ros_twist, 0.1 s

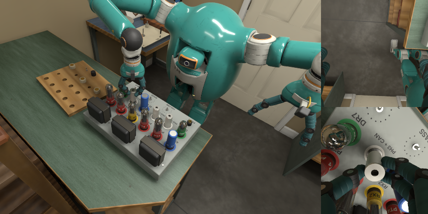R 407 -99 118, -2 0 -100, -71 71 2, 17, tips 0 -19 145, 12 17 146, -12 13 146. L 343 401 273, 0 0 -100, 0 -100 0, 126, tips 0 75 145, 12 -74 147, -12 -74 147. Base. Camera 824 298 650, -59 -35 -73, -61 79 11

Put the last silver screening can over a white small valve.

right_twist: {linear: {x: 0.001, y: 0.001, z: -0.027}, angular: {x: 0.00, y: 0.00, z: 0.00}}
right_gripper: {position: 0.001}
right_thumb: {thumb_x: 0.000, thumb_y: 0.000, thumb_z: 0.000}
right_index: {index_x: 0.000, index_y: 0.000, index_z: 0.000}
right_middle: {middle_x: 0.000, middle_y: 0.000, middle_z: 0.000}
left_twist: {linear: {x: 0.000, y: 0.000, z: 0.000}, angular: {x: 0.00, y: 0.00, z: 0.00}}
left_gripper: {position: 0.126}
left_thumb: {thumb_x: 0.000, thumb_y: 0.000, thumb_z: 0.000}
left_index: {index_x: 0.000, index_y: 0.000, index_z: 0.000}
left_middle: {middle_x: 0.000, middle_y: 0.000, middle_z: 0.000}
cmd_vel: {linear: {x: 0.000, y: 0.000}, angular: {z: 0.00}}
